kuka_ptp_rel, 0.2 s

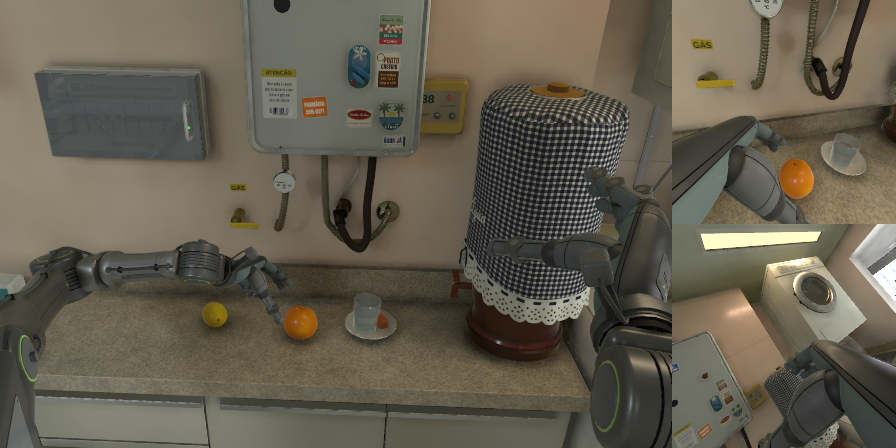R joints 74 29 91 73 -61 62, 711 -59 605, -2 99 -15, 91 8 40, 114, tips 18 -13 147, 25 124 148, 5 125 149, -15 125 145, -33 123 122. L joints 7 76 127 34 -84 113, 581 565 132, 55 -18 -82, -39 -92 -6, 110, tips 18 8 148, 28 -119 149, 7 -120 149, -12 -48 79, -25 -46 71. Torso joints 682. Camera 305 -470 854, 33 83 -44, 93 -36 1

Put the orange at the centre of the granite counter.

R: PTP_REL {A1 0.03, A2 -0.05, A3 0.06, A4 -0.07, A5 -0.03, A6 0.06}
L: PTP_REL {A1 0.53, A2 0.05, A3 0.93, A4 0.29, A5 -1.16, A6 0.47}
